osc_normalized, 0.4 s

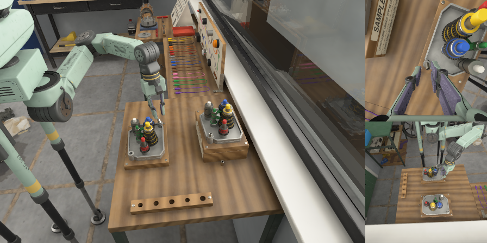R 598 43 105, 6 -15 -99, -96 -28 -2, 23. Base. Camera 602 -745 708, 9 76 -65, 99 -15 -3

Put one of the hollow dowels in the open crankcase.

[-0.039, 0.038, -0.045, -0.359, -0.140, 0.162, 0.62, 0.000, 0.000, 0.000]
